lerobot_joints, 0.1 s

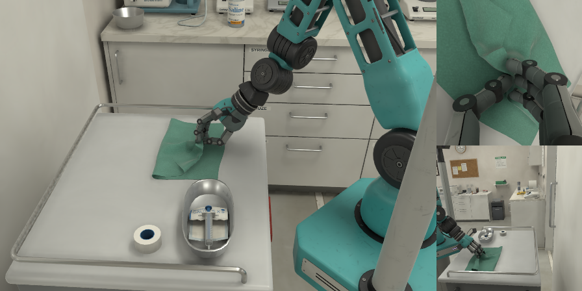R joints 1 30 137 -30 -17 -15, 456 139 946, 47 47 -75, 82 6 56, 0, tips 0 -4 120, 19 4 121, 0 11 123, -19 5 121. Camera -222 696 1533, 62 -54 -57, -66 -75 0
{"j1.pos": 1.0, "j2.pos": 30.4, "j3.pos": 137.0, "j4.pos": -29.9, "j5.pos": -16.8, "j6.pos": -14.6, "grip.pos": 0, "thumb_x.pos": 0.0, "thumb_y.pos": -4.3, "thumb_z.pos": 119.8, "index_x.pos": 19.3, "index_y.pos": 4.2, "index_z.pos": 121.2, "middle_x.pos": 0.0, "middle_y.pos": 10.6, "middle_z.pos": 123.3, "ring_x.pos": -19.3, "ring_y.pos": 5.3, "ring_z.pos": 121.5}

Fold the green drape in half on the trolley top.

{"j1.pos": 1.0, "j2.pos": 30.4, "j3.pos": 137.0, "j4.pos": -30.0, "j5.pos": -16.9, "j6.pos": -14.7, "grip.pos": 8, "thumb_x.pos": 0.0, "thumb_y.pos": -15.3, "thumb_z.pos": 121.8, "index_x.pos": 19.3, "index_y.pos": 12.2, "index_z.pos": 123.2, "middle_x.pos": 0.0, "middle_y.pos": 12.6, "middle_z.pos": 123.3, "ring_x.pos": -19.3, "ring_y.pos": 12.3, "ring_z.pos": 123.5}
